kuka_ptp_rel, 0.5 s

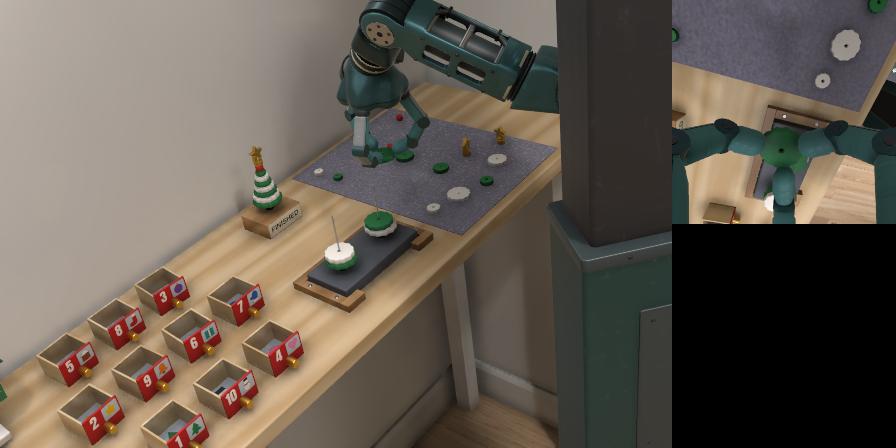R joints -61 -6 123 -22 -84 -149, 264 251 965, 0 0 -100, -90 -45 0, 29, tips 0 -25 136, 19 11 137, -18 11 136. Torso joints 813. Base. Camera -827 353 1592, 83 -1 -55, -13 -98 -17

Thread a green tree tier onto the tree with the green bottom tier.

PTP_REL {A1 -21.61, A2 6.88, A3 -6.43, A4 -11.20, A5 -9.76, A6 17.06}
GRIP(14.1)
